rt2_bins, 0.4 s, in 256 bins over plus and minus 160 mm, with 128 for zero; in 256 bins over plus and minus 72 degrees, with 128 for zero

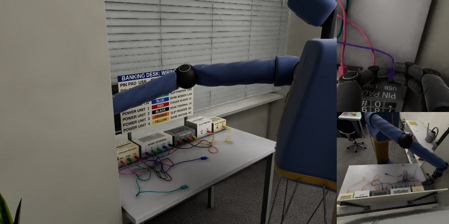R 983 137 29, 6 -1 -100, 33 95 1, 7, tips 0 -18 160, 15 9 162, -15 13 162. Camera 117 1081 721, 44 -85 -29, -89 -45 -2

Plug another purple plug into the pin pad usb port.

0 127 128 129 129 127 128 255 128 128 128 128 128 128 128 128 128
